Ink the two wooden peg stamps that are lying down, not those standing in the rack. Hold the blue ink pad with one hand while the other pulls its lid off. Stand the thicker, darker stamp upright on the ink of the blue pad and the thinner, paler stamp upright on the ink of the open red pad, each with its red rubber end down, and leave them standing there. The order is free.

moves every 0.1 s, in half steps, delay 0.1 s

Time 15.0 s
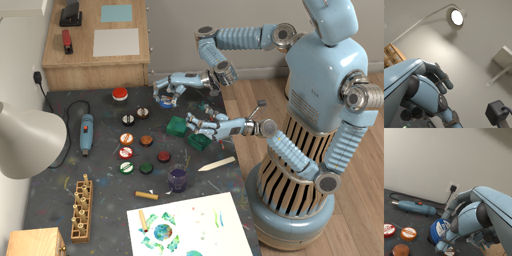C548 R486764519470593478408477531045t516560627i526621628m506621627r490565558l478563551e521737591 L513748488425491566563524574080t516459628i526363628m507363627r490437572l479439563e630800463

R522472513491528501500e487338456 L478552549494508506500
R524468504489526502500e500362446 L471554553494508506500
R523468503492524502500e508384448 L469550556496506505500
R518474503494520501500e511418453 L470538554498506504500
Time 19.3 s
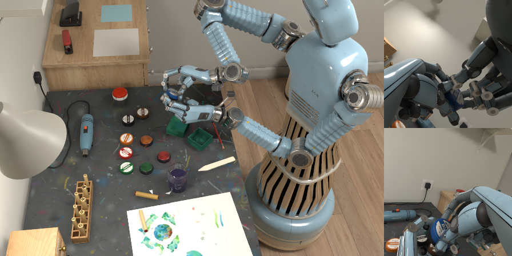C548 R492755521461589477421479557045t517560627i526621627m506620627r490565558l478563551e521700576 L491761522432490573567531567033t515434627i527372628m506396623r490438568l479439559e613799488

L504500502i496537494r500500496l501500497e499498487
L503500501m500507499r500500496l501500497e498500489
Lt505476493i495536495m500501501r500500496l500500497
L502500499t505479493i495535494l500500497
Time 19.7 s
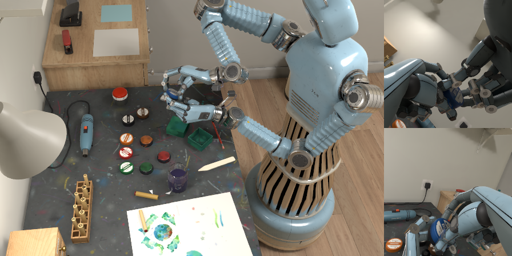C548 R492755521461589477421480557045t518559627i526621627m506620627r490565558l478563551e521700576 L491761522432490572567531567022t514428626i528370628m506407622r491438564l479439555e613799487

Lt506480494i495535495m500498502r499500497l500500497
Lt506481495i495534495m500498501r499499497l500499497
Lt506481495
hold
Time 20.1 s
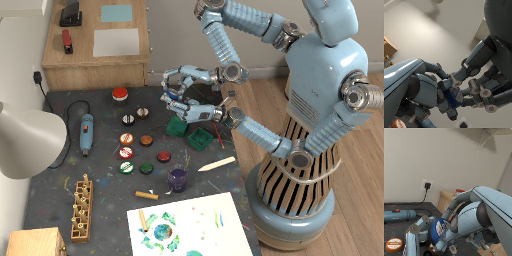C548 R492755521461589477421479557045t518559627i526621627m506620627r490565558l478563551e521700576 L491761522432490572567531567024t515428627i528369628m506405624r490438560l478438552e613799487

R501498502 Li495535494r500498499
R501496502
R504492502
R507488503e505484501 Lt504480494i495536494r499498499
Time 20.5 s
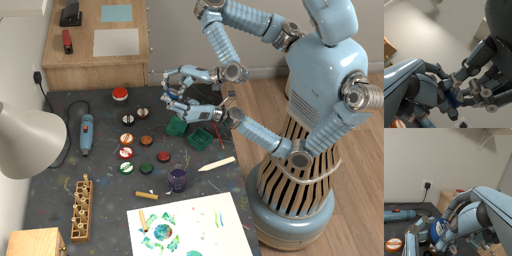C548 R493755521461589477420480557045t518559627i526621627m506620627r490565558l478563551e521700576 L491761522432490573567531567025t516429627i528370628m506405624r491437559l478438551e613799487

R508484505
R508484505t500531494i497477496m501480495 Li496535495
R508492502t501522492i498481497m500483497l500500499 Lt505479493i496536494m500501499
R504496502t500514495i499486498m500487497r500501498 Lt505477493i496538493m500502499
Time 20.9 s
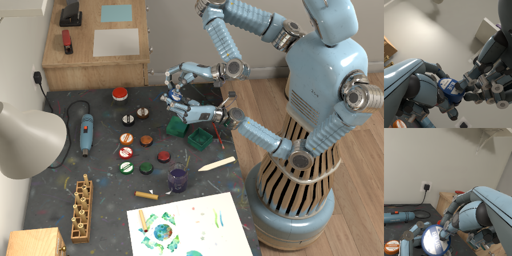C548 R494751522460589477421479557002t518586623i524605625m506603623r490565558l478563551e522697577 L492762522432490572567531567025t516428627i528369628m506404624r490435558l478438551e613799487

R503500498t500503499i500492499m500496501r500501497l500500498 Li495536494
Rt499493502i500497500m500502502r500501497l500501497
Rt498490503i500499500m500504502r500501497
Rt498487504i500502501m500506502r499501497l500501498 Lt505478493i496538494
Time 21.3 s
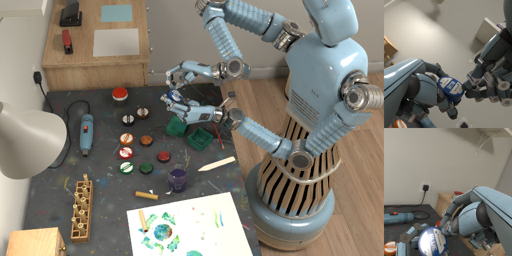C548 R494751522460589478421479557000t518590622i525601626m506597624r490565555l477564549e523697577 L492762521432490572567531568022t516426626i527369628m506405623r490435558l478438551e613799487

R502502499t498486504i500504501m501507502l500501498 Li496539493
R504496500t499486504i501509502m501510502r500498512l503497510e503492498 Lt505480493i496537494
R507488503t500490501i501511501m500510501l502497511e507484500
R510476505t501494501e510478505
